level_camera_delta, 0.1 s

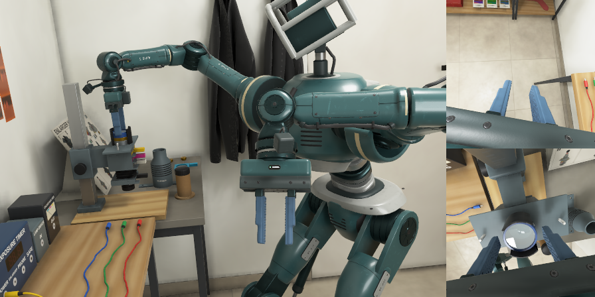R -348 286 1325, 2 100 0, -8 0 100, 72. L 58 324 614, -11 87 -48, -98 0 21, 32. Base. Camera 562, -2 27 96, 100 7 0

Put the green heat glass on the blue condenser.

R501475512500505501500 L500500500500500500500 B500500500
